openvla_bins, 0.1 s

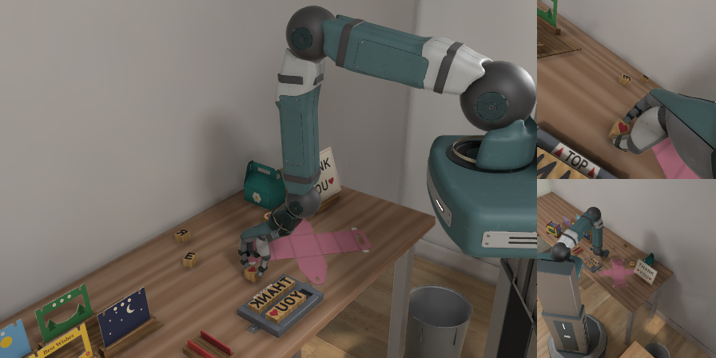R -36 213 1319, -8 94 33, -74 -28 61, 14, tips 15 27 125, 15 69 125, 7 43 66. Base. Camera 811, -3 -89 -45

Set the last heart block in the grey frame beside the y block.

133 120 119 128 128 128 0 128 128 128 128 128 128 128 128 128 128 128 128
